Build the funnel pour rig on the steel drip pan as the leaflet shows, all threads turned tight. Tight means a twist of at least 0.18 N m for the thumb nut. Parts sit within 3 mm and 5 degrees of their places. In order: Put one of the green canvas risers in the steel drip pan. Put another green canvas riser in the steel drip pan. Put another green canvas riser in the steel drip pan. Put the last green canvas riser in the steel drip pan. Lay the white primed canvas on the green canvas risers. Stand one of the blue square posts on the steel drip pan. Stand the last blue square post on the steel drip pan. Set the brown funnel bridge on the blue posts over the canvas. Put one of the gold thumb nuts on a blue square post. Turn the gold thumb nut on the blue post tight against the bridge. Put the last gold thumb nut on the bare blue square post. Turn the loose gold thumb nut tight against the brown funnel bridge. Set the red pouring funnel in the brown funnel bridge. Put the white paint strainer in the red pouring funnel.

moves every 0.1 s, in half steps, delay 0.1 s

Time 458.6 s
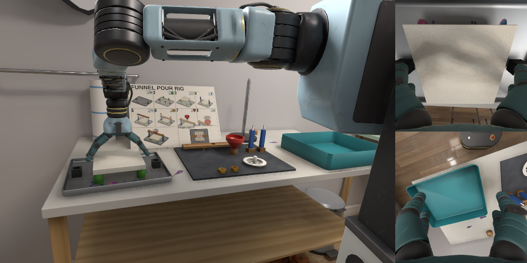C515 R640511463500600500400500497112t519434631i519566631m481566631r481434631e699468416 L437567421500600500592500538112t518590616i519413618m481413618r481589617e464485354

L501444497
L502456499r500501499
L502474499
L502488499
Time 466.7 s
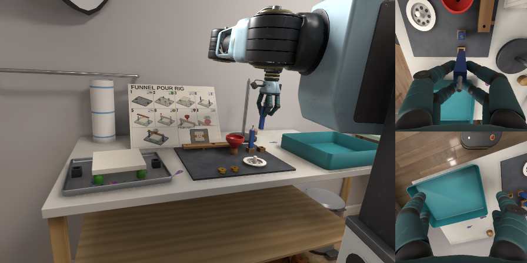C515 R641511463500600500400500497112t519434631i519566631m481566631r481434631e700468415 L570533485500600501469499595010t518513630i519486631m481495628r481507628e513477432

L399430450500498500500e405468459
L386458445e399480449
L380482441498498501500e399492440
L379502440
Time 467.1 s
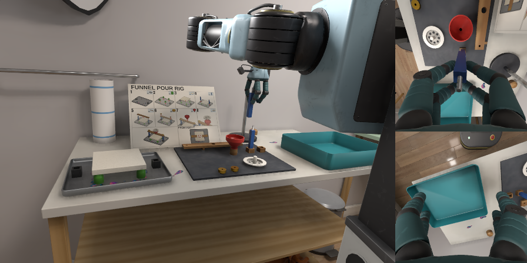C515 R640511463500600500400500497112t519434631i519566631m481566631r481434631e700468415 L551524476500600501468499595010t518513630i519486631m481495628r481507628e494473423

L379512440496498500500
L379518440
L379520440498498501500
L379520440498498501500
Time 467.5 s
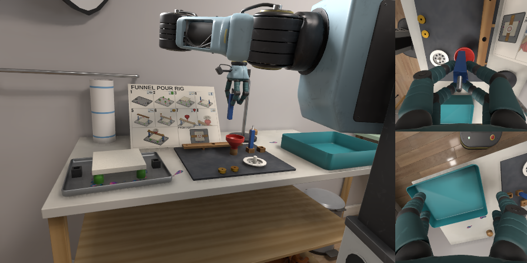C515 R640511463500600500400500497112t519434631i519566631m481566631r481434631e700468415 L530526466501600501467500595010t518513630i519486631m481495628r481507628e478476408

L379520440498496501500t500489496i500520491
L379522440
L379522440
L380522441499498503500
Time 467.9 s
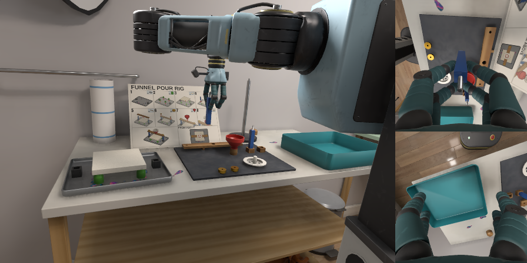C515 R640511463500600500400500497112t519434631i519566631m481566631r481434631e700468415 L508530455501600500466500594010t518513631i519487631m481495628r481507628e467479390

L380520441
L381520439499498503500
L381520439
L381520439498498501500
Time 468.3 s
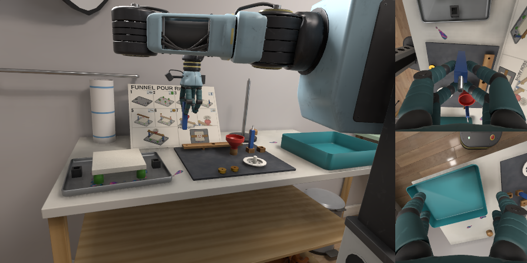C515 R640511463500600500400500497112t519434631i519566631m481566631r481434631e699468415 L487534445500600500465500594010t518513631i519487631m481495628r481507628e463482372

L380520441
Re500500500 L380520441499498503500e504514430
L382520441501496502500
L382520441
